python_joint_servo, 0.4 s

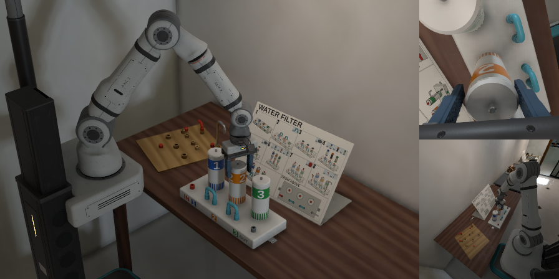R joints 41 30 117 0 34 -114, 408 -307 164, -1 1 -100, -96 29 1, 69. Torso joints 538. Base. Camera -796 -1515 1375, 56 63 -54, 75 -67 0
arm.servo_j([0.721, 0.524, 2.037, -0.007, 0.595, -1.994])
arm.gripper.move(0.069)
torso.move(0.538)
base.move(0.000, 0.000, 0.000)

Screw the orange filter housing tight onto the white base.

arm.servo_j([0.719, 0.523, 2.038, -0.020, 0.593, -2.653])
arm.gripper.move(0.051)
